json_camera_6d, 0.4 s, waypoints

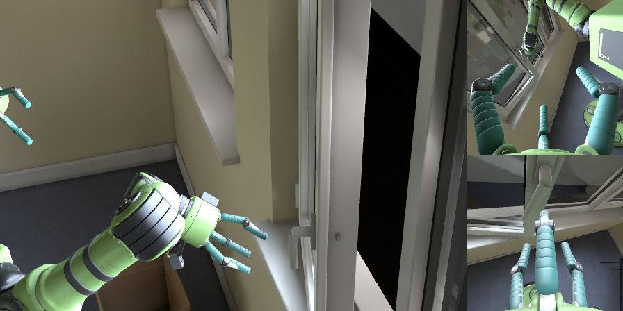R 33 183 1471, 86 49 14, 23 -13 -96, 69. L -442 -52 1593, 70 55 -46, -70 40 -59, 102. Camera 2318, -5 -82 -57
{"right": {"position": [0.033, 0.183, 1.471], "rotation": [0.458, -0.858, 0.231, 0.234, -0.135, -0.963], "gripper": 0.069}, "left": {"position": [-0.442, -0.052, 1.593], "rotation": [0.144, -0.735, -0.663, -0.699, 0.399, -0.594], "gripper": 0.102}}

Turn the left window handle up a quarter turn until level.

{"right": {"position": [0.093, 0.188, 1.514], "rotation": [0.323, -0.938, 0.123, -0.046, -0.146, -0.988], "gripper": 0.069}, "left": {"position": [-0.442, -0.052, 1.593], "rotation": [0.143, -0.736, -0.662, -0.699, 0.398, -0.594], "gripper": 0.102}}
